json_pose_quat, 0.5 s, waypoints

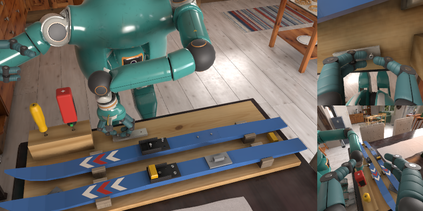R 430 -299 376, 32 89 -33, 94 -35 -3, 66, tips 0 -42 146, 12 41 147, -12 41 147. L 392 -90 32, -5 14 -99, -27 -96 -12, 12, tips 0 15 130, 12 -14 131, -12 -14 131. Base. Camera 1081 -134 740, -73 20 -65, 26 96 -1
{"right": {"position": [0.430, -0.299, 0.376], "rotation": [0.341, -0.675, -0.456, -0.469], "gripper": 0.066, "thumb": [0.000, -0.042, 0.146], "index": [0.012, 0.041, 0.147], "middle": [-0.012, 0.041, 0.147]}, "left": {"position": [0.392, -0.090, 0.032], "rotation": [0.065, -0.988, 0.133, 0.036], "gripper": 0.012, "thumb": [0.000, 0.015, 0.130], "index": [0.012, -0.014, 0.131], "middle": [-0.012, -0.014, 0.131]}, "base": [0.000, 0.000, 0.000]}

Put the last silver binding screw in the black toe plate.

{"right": {"position": [0.431, -0.299, 0.377], "rotation": [0.341, -0.676, -0.456, -0.468]}, "left": {"position": [0.392, -0.090, 0.026], "rotation": [0.068, -0.988, 0.132, 0.039], "gripper": 0.011, "thumb": [0.000, 0.014, 0.130], "index": [0.012, -0.012, 0.131], "middle": [-0.012, -0.012, 0.130]}}
